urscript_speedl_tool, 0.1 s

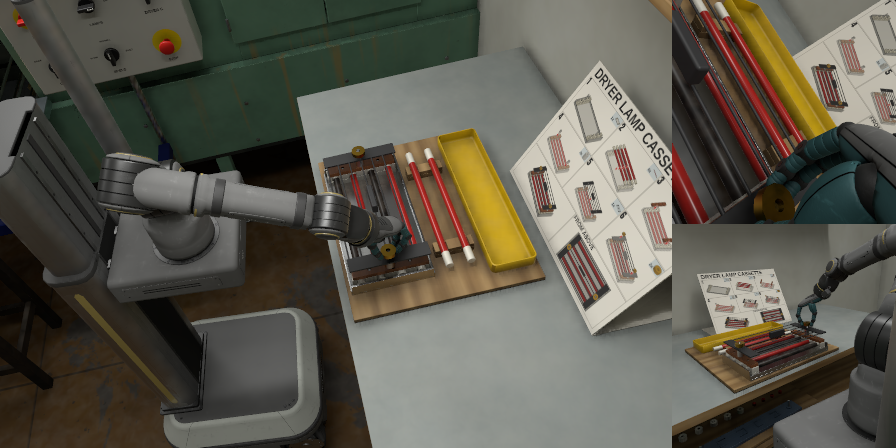R -24 907 653, -1 100 -2, 87 2 49, 22, tips 11 22 104, 19 56 105, 5 57 105. Base. Camera 1009, -11 78 62, 99 13 0

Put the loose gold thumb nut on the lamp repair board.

speedl(in_tool([0.000, -0.003, -0.005, 0.01, 0.00, -1.47]), a=5)
rq_move(232)
set_thumb([0.000, 0.000, 0.000])
set_index([0.000, 0.000, 0.000])
set_middle([0.000, 0.000, 0.000])
set_base([0.000, 0.000, 0.00])
